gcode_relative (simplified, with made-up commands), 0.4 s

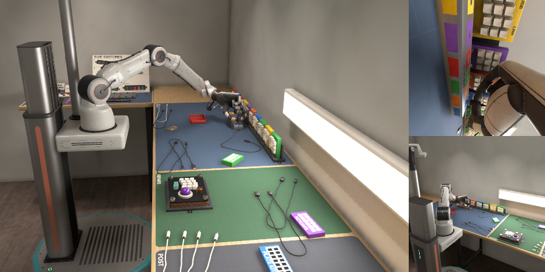R 772 205 52, 11 -87 -48, 99 7 10, 0, tips 24 52 155, 28 75 156, 10 64 88, -14 62 79, -32 60 72. Base. Camera 353 -1647 659, 12 93 -35, 99 -12 1

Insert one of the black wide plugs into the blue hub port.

G91 G1 X0.1 Y-0.4 Z-1.0 A0.0 B0.1 C0.3 S0.2
M100 (thumb) 2.6 11.8 -8.7
M100 (index) 2.8 -8.9 -8.8
M100 (middle) 0.0 -0.6 1.6
